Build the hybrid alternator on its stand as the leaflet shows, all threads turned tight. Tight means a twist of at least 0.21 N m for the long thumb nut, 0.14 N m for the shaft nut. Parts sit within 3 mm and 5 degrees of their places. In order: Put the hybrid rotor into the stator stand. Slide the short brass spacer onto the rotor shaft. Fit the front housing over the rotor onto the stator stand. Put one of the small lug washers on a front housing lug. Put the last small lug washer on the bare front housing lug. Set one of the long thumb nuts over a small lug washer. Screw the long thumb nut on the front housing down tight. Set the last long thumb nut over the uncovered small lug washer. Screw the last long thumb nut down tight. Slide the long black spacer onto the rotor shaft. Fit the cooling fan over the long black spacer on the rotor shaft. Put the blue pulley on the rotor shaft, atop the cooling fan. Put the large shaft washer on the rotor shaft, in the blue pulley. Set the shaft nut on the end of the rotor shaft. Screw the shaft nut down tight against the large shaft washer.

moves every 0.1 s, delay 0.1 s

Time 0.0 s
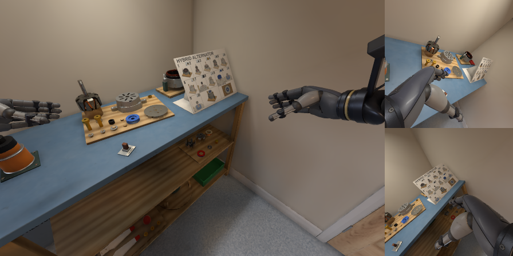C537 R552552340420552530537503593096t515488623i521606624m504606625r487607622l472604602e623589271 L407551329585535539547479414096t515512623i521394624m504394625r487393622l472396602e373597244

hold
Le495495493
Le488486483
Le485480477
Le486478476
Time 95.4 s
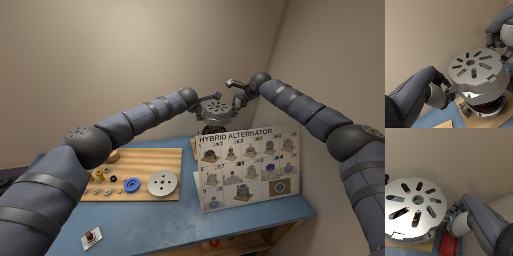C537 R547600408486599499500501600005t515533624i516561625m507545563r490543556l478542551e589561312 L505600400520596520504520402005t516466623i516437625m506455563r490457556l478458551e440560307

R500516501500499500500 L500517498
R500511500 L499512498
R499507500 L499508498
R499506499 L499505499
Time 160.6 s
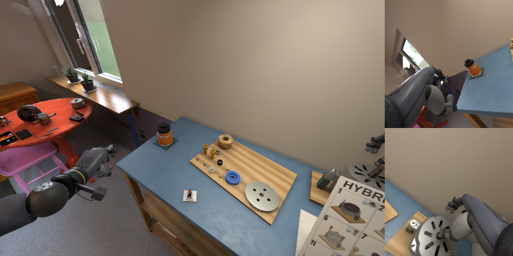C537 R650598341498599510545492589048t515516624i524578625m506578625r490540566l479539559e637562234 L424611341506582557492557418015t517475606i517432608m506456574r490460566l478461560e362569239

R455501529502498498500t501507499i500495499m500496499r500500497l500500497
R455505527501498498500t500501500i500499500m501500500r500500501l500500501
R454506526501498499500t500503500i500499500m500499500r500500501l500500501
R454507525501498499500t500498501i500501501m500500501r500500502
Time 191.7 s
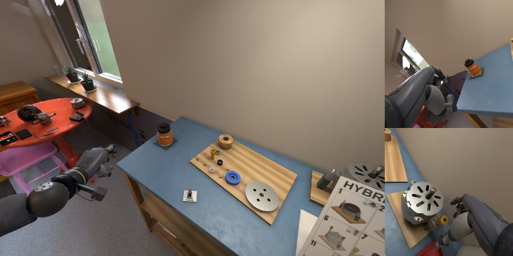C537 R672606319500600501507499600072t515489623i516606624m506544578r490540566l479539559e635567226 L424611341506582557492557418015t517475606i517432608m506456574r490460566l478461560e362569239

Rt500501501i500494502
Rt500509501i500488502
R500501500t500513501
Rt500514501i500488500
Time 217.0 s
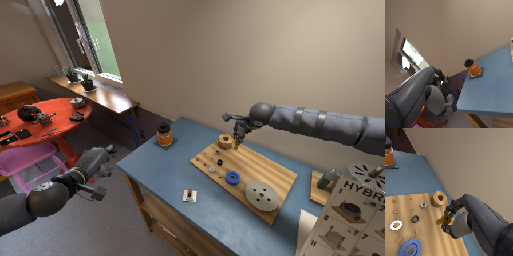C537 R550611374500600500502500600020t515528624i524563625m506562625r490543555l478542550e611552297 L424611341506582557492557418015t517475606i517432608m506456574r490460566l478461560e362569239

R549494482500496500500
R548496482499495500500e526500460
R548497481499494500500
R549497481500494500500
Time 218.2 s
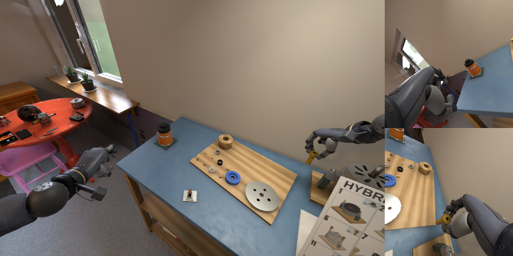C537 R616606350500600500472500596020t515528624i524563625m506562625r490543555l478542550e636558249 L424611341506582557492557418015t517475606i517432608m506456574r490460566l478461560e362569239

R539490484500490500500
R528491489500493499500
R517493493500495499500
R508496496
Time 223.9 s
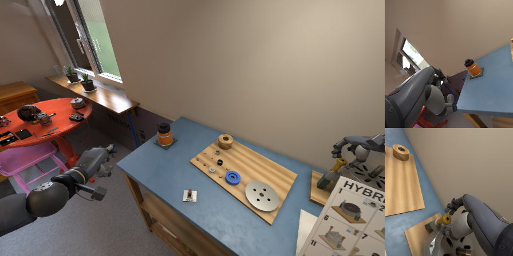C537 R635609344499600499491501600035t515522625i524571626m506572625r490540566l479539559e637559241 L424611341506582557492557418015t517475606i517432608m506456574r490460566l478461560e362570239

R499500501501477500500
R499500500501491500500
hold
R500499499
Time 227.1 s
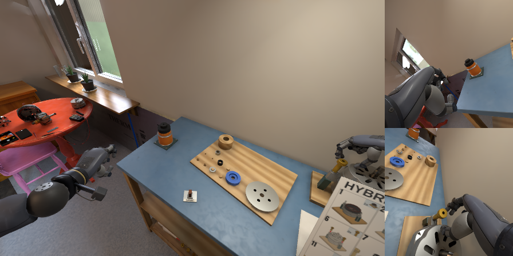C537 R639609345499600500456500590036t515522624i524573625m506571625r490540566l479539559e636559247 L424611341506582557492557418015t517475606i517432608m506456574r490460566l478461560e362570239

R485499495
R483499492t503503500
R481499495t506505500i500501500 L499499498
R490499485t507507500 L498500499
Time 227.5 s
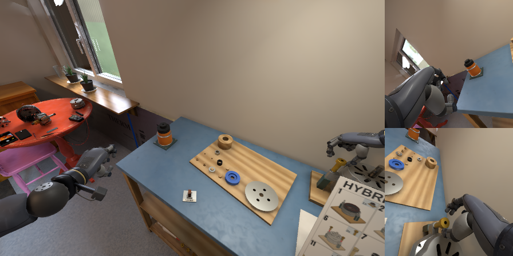C537 R632609346500600500456500590041t510516624i524571625m506572625r490540566l479539559e636559248 L424611341506582557492557418015t517475606i517432608m506456574r490460566l478461560e362570239

R503500474t505509500
R514500482t501503500
R520500500t499500500
R524501508t498498500m500496499 L502500501
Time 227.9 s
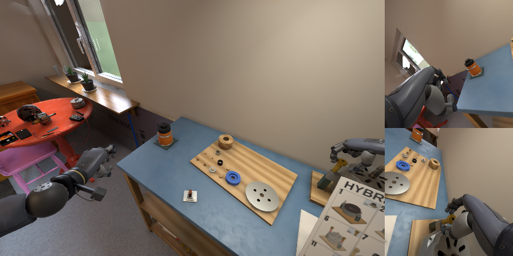C537 R633608339500600500455500590036t517524624i524572625m507576626r490540566l479539559e637560240 L424611341506582557492557418015t517475606i517432608m506456574r490460566l478461560e362570238

R523502510m499493498
R507502519i499495500m500495499
R488501525i499493499m500499500
R482499512i500498500
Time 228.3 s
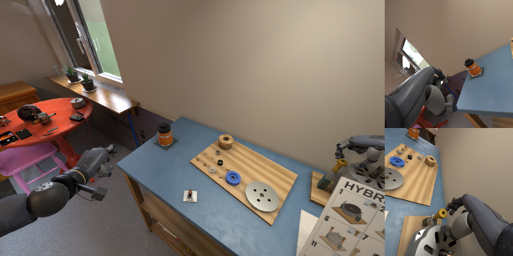C537 R639609345499600500456500590035t515522624i524573625m506571625r490540566l479539559e636558247 L424611341506582557492557418015t517475606i517432608m506456574r490460566l478461560e362570238

R485499495
R483499492
R481499495t506504500 L499499498
R490499485t507507500
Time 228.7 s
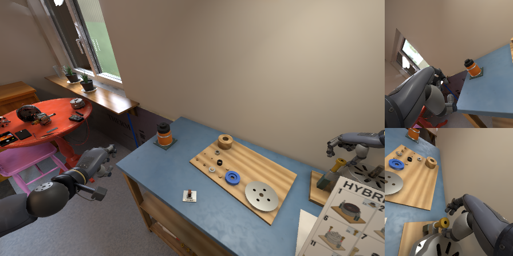C537 R633609346500600500456500590040t510517624i524571625m506571625r490540566l479539559e636558248 L424611341506582557492557418015t517475606i517432608m506456574r490460566l478461560e362570239

R503500474t506509499e500508474 L498501501
R514500483t501503500
R520500500t499500500 L501499499
R525501507t498498500
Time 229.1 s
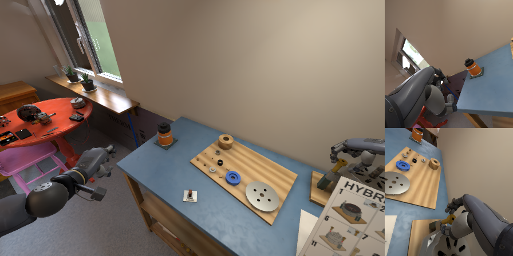C537 R633608339500600500455500590035t517524624i524571625m507575626r490540566l479539559e637560241 L424611341506582557492557418015t517475606i517432608m506456574r490460566l478461560e362570238

R523502510m499493499
R507502519m499494499 L502500500
R489501525i498494499m500499500
R482500512m500501500
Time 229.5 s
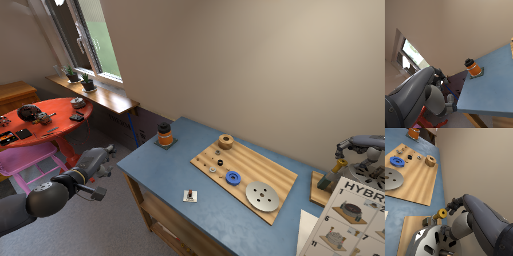C537 R639609345500600500456500590035t515522624i524573626m506571625r490540566l479539559e636559247 L424611341506582557492557418015t517475606i517432608m506456574r490460566l478461560e362570238

R484499495i500500499
R483499492i500501500
R481499495t506504500 L499499499
R490499485t507507500 L498500500
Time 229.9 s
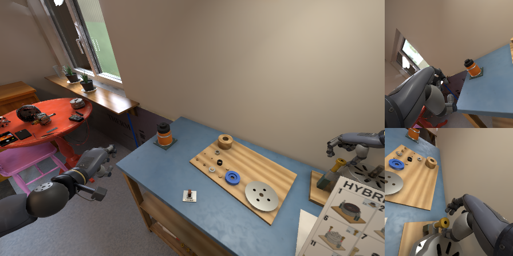C537 R633609346500600500456500590040t510517624i523571625m506572625r490540566l479539559e636559248 L424611341506582557492557418015t517475606i517432608m506456574r490460566l478461560e362570239

R503500474t505509500
R514500483t501503500
R520500500t499499500
R525501508 L502500500
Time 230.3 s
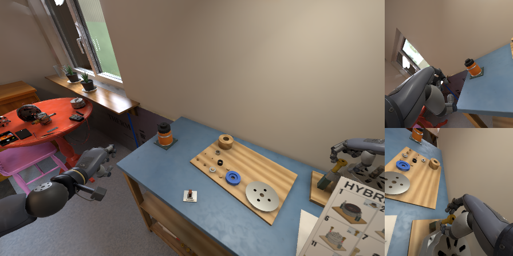C537 R633608339500600500455500590035t517524624i523572625m507576626r490540566l479539559e637560240 L424611341506582557492557418015t517475606i517432608m506456574r490460566l478461560e362570238

R525502507m499493498
R517501503i499495500
Ri499492499m500499500
R502500498i500492499
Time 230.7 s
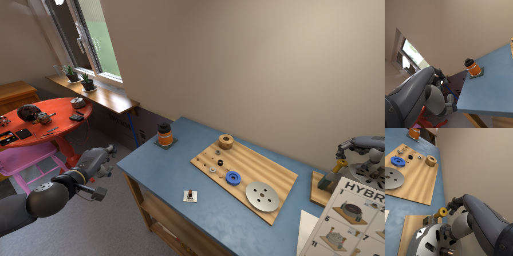C537 R641609342500600500456500590038t516522624i524577626m506571625r490540566l479539559e637559244 L425611340506582557492557418015t517475606i517432608m506456574r490460566l478461560e362570238

Ri500491499
R498501502i500490499
R490500514i500490499
R481500523i499491498
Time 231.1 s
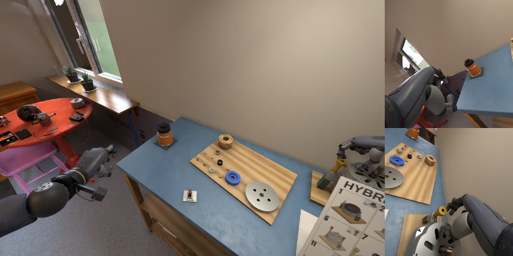C537 R641609343500600500456500590036t516522624i524574626m506571625r490540566l479539559e637559245 L424611341506582557492557418015t517475606i517432608m506456574r490460566l478461560e362570238

R481500512i500498499
R485500496i500504500 L499500501
R483500493
R481500494t505505500i500504501
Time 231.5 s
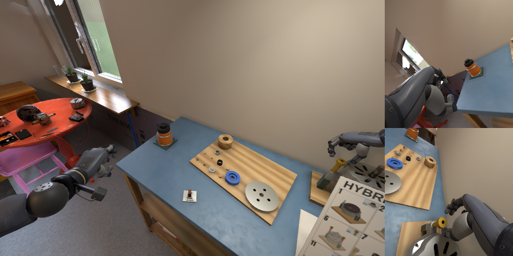C537 R634609347500600500456500590036t510518624i524567624m506571625r490540566l479539559e636558248 L424611341506582557492557418015t517475606i517432608m506456574r490460566l478461560e362570238

R490499483t506507500i500502501 L498500499
R504499472t505509500e501510471 Le500499499
R515500481t501502500 L500500500
R521500499t499499500 L502499500
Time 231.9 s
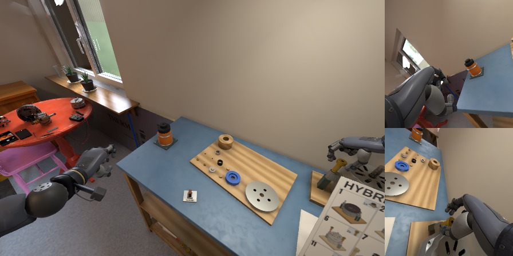C537 R632609339500600500456500590034t516523624i524572626m506572625r490540566l479539559e637560240 L424611340506582557492557418015t517475606i517432608m506456574r490460566l478461560e362570238

R526502508 L502500501
R523502511m498490498
R507502519m499491498
R490501525i498492499m500498500 L502499499
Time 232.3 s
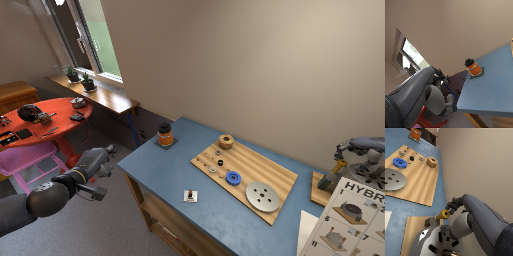C537 R640609342500600500455500589039t515522624i525578626m506572626r490540566l479539559e637560244 L425612341506582557492557418015t517475606i517432608m506456574r490460566l478461560e363570238

R482500514m500501500 L500499499
R484500497i500499500
R483499493i500501500
R481499495t506504500 L499500498
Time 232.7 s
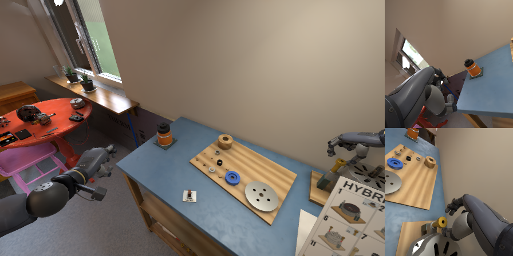C537 R634609347500600500456500590037t510519624i523570625m506571625r490540566l479539559e636558248 L424611341506582557492557418015t517475606i517432608m506456574r490460566l478461560e362570238

R490500483t507506500
R504500471t505508499
R515500482t501503500
R520500500t499500500 L501499499
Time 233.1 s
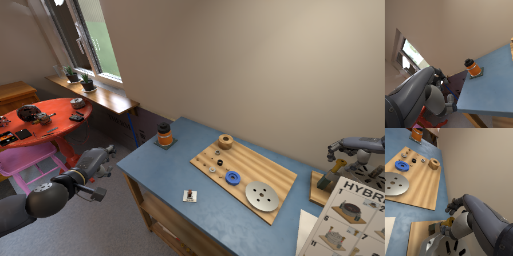C537 R632609339500600500456500590035t516522624i523572625m506572625r490540566l479539559e637560240 L424612340506582557492557418015t517475606i517432608m506456574r490460566l478461560e362570238

R525501507 L502499501
R524502510m499491498
R508502519t499499500m500492498
R490502526i499492499m500498500 L502499499
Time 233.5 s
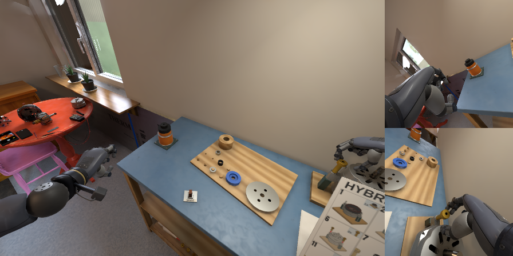C537 R640609341500600500455500589038t516522624i525578626m506573625r490540566l479539559e637559244 L425611341506582557492557418015t517475606i517432608m506456574r490460566l478461560e363570238

R482500514m500501501 L500500499
R484499496i500499500m500502501
R482499492i500501500
R481499495t506503500 L499499498
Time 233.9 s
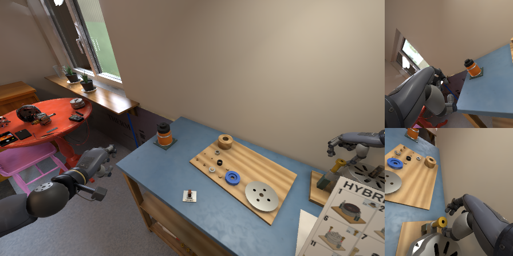C537 R634609347500600500456500590037t510519624i524571625m506571626r490540566l479539559e636558248 L425611341506582557492557418015t517475606i517432608m506456574r490460566l478461560e362570238

R491499484t507506500 L498500499
R504499472t505508499e500510470
R515500481t501502500
R520500500t499500500
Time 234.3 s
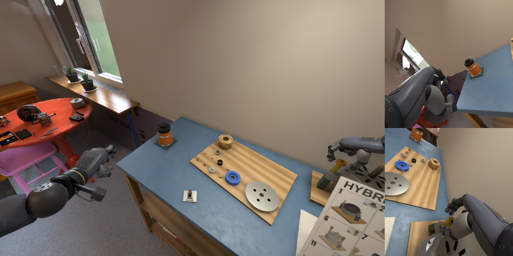C537 R632609339500600500456500590035t517522624i524572625m506572626r490540566l479539559e637560240 L424611340506582557492557418015t517475606i517432608m506456574r490460566l478461560e362570238

R525502508t498499500m499494498 L502499501
R524502510m499490497
R508502519i499495500m500491498
R489501526i498492499m500498500
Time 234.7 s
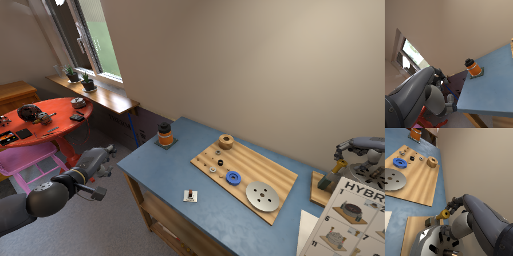C537 R640609341500600500455500589039t515522624i525579626m506573625r490540566l479539559e637560244 L425611341506582557492557418015t517475606i517432608m506456574r490460566l478461560e363570238

R482500514m500501501
R484499496i500499500
R483499493m500502500
R481499495t506503500i501501500 L499500498
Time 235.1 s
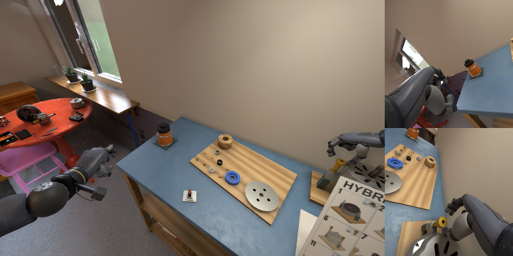C537 R634609347500600500456500590037t510519624i523571625m506571625r490540566l479539559e636559248 L424611341506582557492557418015t517475606i517432608m506456574r490460566l478461560e362570238

R491499484t507506500
R504500472t505508500
R515500481t501502500
R520500499t499500500
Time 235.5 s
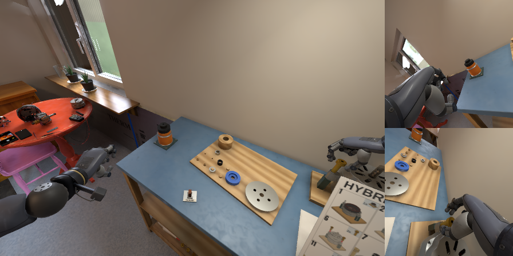C537 R632609339500600500456500590035t517522624i524572625m506572625r490540566l479539559e637560240 L424611340506582557492557418015t517475606i517432608m506456574r490460566l478461560e362570238

R525501508m499493499 L502499501
R524502510t498499500m499490498
R508502519i498495500m499491498
R490502526i497491500m500498500
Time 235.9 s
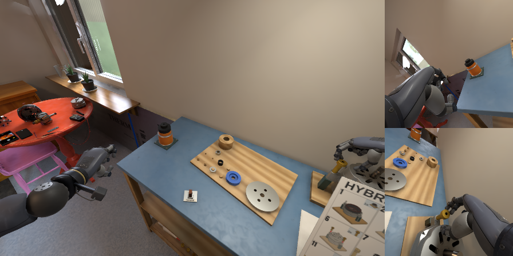C537 R640609341500600500455500589038t516522624i526579626m506572625r490540566l479539559e637559244 L425611341506582557492557418015t517475606i517432608m506456574r490460566l478461560e363570238

R482500514i499496500m500501501 L500500499
R484499496i500499500
R483499493i500501500
R481499495t506503500m500501500 L499499498
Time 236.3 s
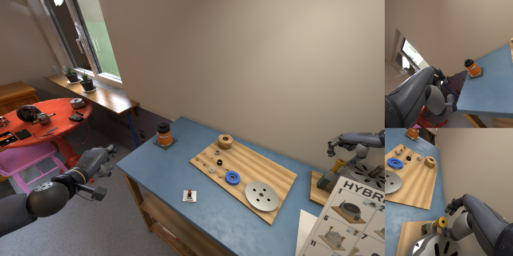C537 R634609347500600500456500590037t510519624i523570625m506571626r490540566l479539559e636558248 L424611341506582557492557418015t517475606i517432608m506456574r490460566l478461560e362570238

R491499484t507506500i500501500 L498500499
R504499472t505507500e501511471 Le500500499
R515499481t501503500 Le500496502
R520500500t499500500 L502499499
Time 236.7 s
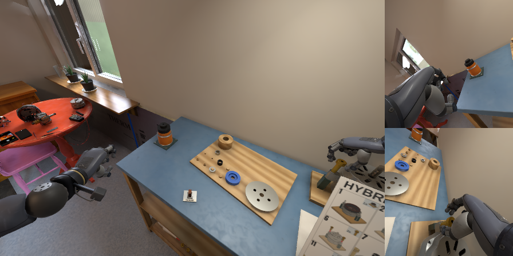C537 R632609339500600500456500590035t517522625i523572626m506572626r490540566l479539559e637561240 L424611340506582557492557418015t517475606i517432608m506456574r490460566l478461560e362570238

R526501508t498499500m499494498
R527502508m498490498
R520502504m499490497
R511502499i497490499m500497500 L503498500
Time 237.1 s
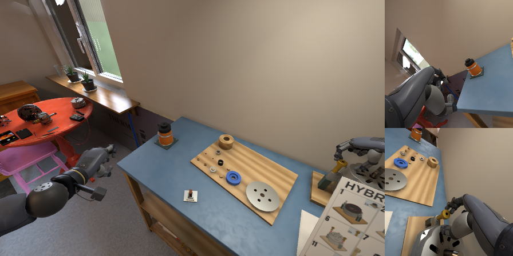C537 R640608341499600500455500589040t515522625i526580626m506573625r490540566l479539559e638560243 L425611340506582557492557418015t517475606i517432608m506456574r490460566l478461560e363569238

Ri498489498m500501500
R500500498i499488498 L499499499
R497499499i499487498
R487500502i500487498
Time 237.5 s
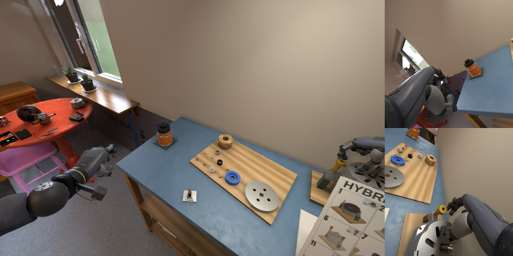C537 R642609341500600500456500590038t515522625i523578626m506571625r490540566l479539559e636560244 L424611341506582557492557418015t517475606i517432608m506456574r490460566l478461560e362569239

R479499503i500487498 L500500498
R482492501i501490498
R489485499i501491498
R496488499
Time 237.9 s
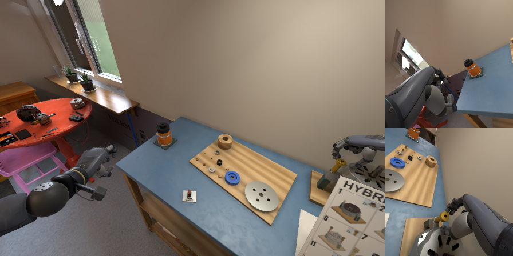C537 R636608343500600500456500590034t515522625i523570625m506572625r490540566l479539559e636560244 L424611341505582557492557418015t517475606i517432608m506456574r490460566l478461560e361569238

Ri501503501
Ri501507502
Ri501508502
hold
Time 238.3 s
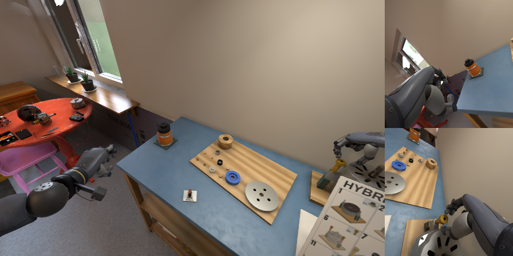C537 R635605343500600500456500590032t515522625i524567625m506572625r490540566l479539559e636560245 L424611341506582557492557418015t517475606i517432608m506456574r490460566l478461560e362569239

R499499499
R499499499
hold
hold
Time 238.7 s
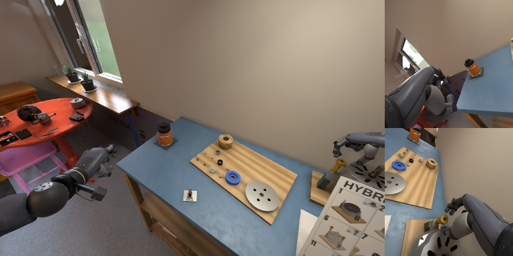C537 R635605343500600500456500590035t515522625i524572625m506572625r490540566l479539559e637560245 L424611341506582557492557418015t517475606i517432608m506456574r490460566l478461560e362569239

hold
hold
hold
R500499500t500496500i499505501m500496498
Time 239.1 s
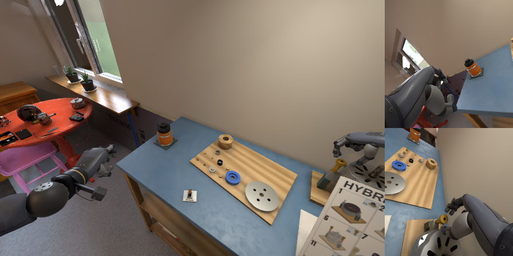C537 R635605343500600500456500590035t515522625i524572625m506572625r490540566l479539559e637560245 L424611341506582557492557418015t517475606i517432608m506456574r490460566l478461560e362569239

Rt500486501i497516502m499483487
Rt500474500i496527500m499474469
Rt500472499i495528498m500477460
Rt500478497i494519496m501489468
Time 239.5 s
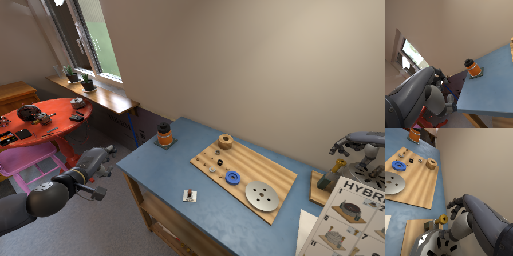C537 R635605343500600500456500590052t515504626i521592627m505549603r490540566l479539559e637560245 L424611341506582557492557418015t517475606i517432608m506456574r490460566l478461560e362569239

Rm501497482
Rm501498492
Rm500500495
Rm500501496
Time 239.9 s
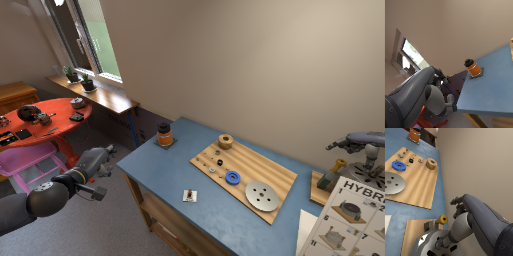C537 R635605343500600500456500590071t515488623i516606624m506543577r490540566l479539559e637560245 L424611341506582557492557418015t517475606i517432608m506456574r490460566l478461560e362569239

Rt500510502i499490502
R499501500t500518502i499482502m500500499
R499502500i499483501
R500503501t500512500i500488500
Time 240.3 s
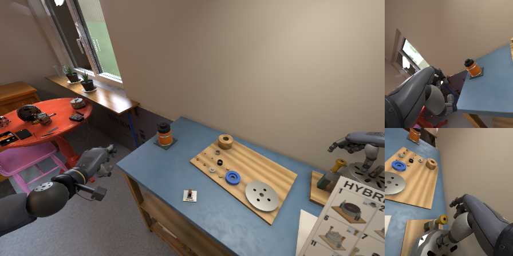C537 R635605343500600500456500590054t515500625i515593626m506544574r490540566l479539559e637560245 L424611341506582557492557418015t517475606i517432608m506456574r490460566l478461560e362569239

R500503501t500510500i500489500
R500503501t500513500i500488500
R499502501t500512500i500488500
R499502500t500510500i500489500
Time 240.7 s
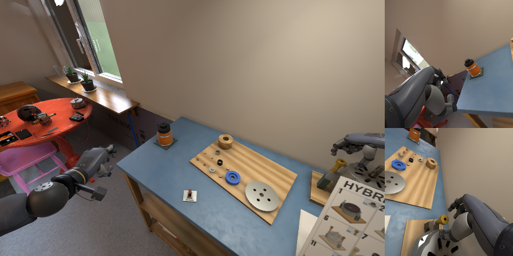C537 R635607343500600500456500590032t515514625i515578625m506543574r490540566l479539559e637559245 L424611341506582557492557418015t517475606i517432608m506456574r490460566l478461560e362569239

R499502500t500508500i500495500
R500502500t500502500i500496500
Rt500503500
Rt501504499i501494499
